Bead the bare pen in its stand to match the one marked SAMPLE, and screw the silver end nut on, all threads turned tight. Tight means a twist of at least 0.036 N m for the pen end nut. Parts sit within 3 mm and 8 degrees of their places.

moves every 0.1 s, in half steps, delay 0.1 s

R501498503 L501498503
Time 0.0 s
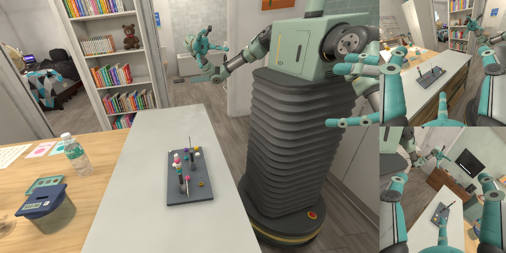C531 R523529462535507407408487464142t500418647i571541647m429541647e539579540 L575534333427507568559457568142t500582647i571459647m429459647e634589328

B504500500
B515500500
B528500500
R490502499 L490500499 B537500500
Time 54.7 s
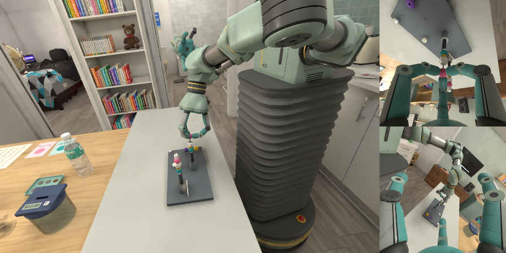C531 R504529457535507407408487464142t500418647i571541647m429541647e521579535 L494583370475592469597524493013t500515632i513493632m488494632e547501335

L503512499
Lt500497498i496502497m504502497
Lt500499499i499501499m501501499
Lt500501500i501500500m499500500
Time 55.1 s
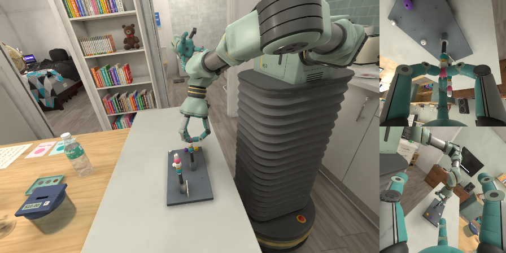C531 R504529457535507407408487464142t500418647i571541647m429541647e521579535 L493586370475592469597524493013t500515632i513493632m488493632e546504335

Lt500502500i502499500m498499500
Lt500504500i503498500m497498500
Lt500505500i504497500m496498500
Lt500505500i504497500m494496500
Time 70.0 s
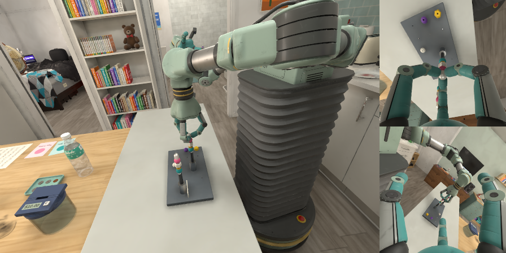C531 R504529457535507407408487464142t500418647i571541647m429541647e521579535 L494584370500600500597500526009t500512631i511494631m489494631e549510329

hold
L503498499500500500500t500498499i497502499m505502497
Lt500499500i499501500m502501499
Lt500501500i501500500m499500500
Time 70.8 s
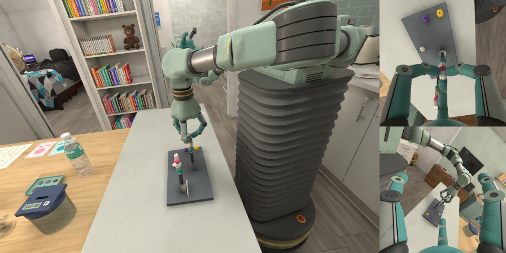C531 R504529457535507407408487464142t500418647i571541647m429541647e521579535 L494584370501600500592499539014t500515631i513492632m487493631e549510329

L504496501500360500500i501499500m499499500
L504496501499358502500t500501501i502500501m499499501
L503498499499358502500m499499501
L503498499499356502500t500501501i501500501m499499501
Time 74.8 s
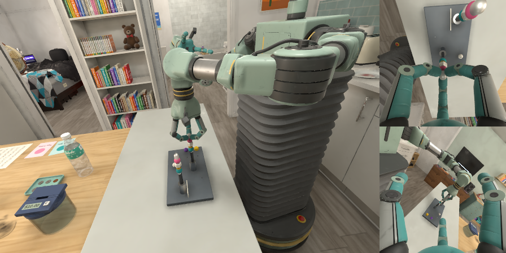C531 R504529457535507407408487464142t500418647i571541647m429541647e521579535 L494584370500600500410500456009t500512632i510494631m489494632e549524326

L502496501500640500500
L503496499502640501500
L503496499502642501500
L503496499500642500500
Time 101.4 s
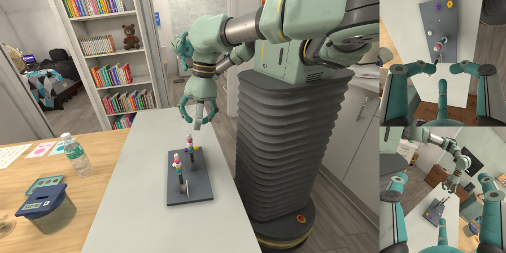C531 R504529457535507407408487464142t500418647i571541647m429541647e521579535 L502567362478597496582521553030t500523632i520489633m480489632e566500319

L562488445513442523500
L560492446510460516500
L547496459506478508500
L526498477
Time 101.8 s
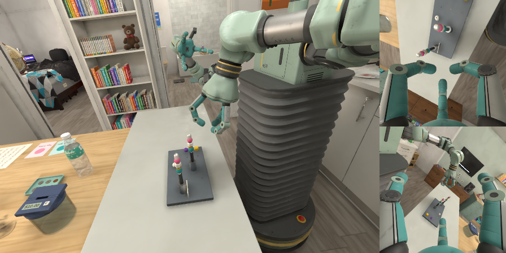C531 R504529457535507407408487464142t500418647i571541647m429541647e521579535 L511565353467594495558525577030t500523632i520489633m480489632e581504309

hold
hold
hold
hold
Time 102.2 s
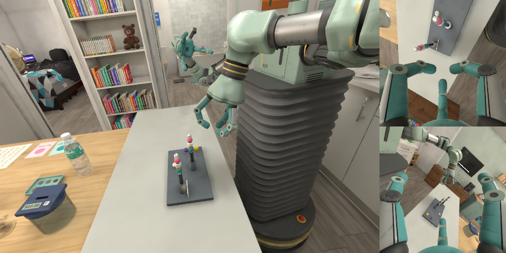C531 R504529457535507407408487464142t500418647i571541647m429541647e520579535 L513565351467594494556525579030t500523632i520489633m480489632e585505307

hold
hold
hold
hold
hold
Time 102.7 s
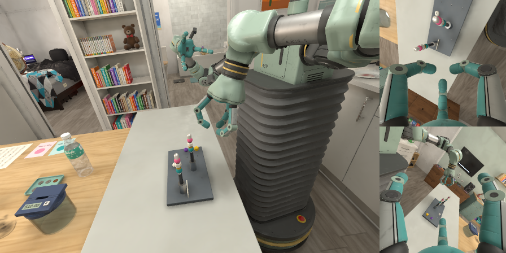C531 R504529457535507407408487464142t500418647i571541647m429541647e520579535 L513565351467594494556525579030t500523632i520489633m480489632e585505307

hold
hold
hold
hold
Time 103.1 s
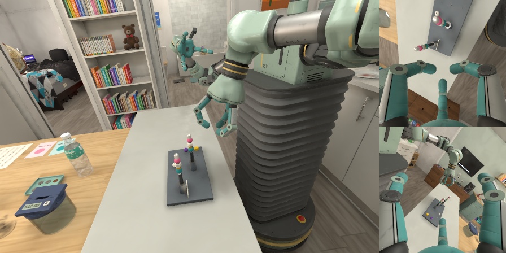C531 R504529457535507407408487464142t500418647i571541647m429541647e520579535 L513565351467594494557525579030t500523632i520489633m480489632e585505307

hold
hold
hold
hold
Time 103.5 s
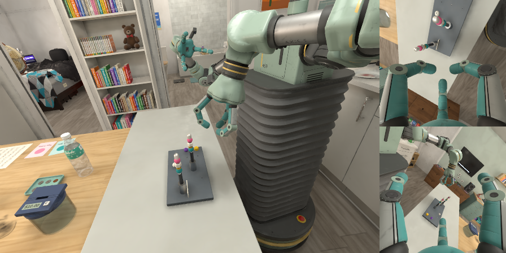C531 R504529457535507407408487464142t500418647i571541647m429541647e520579535 L513565351467594494557525579030t500523632i520489633m480489632e585505307

done
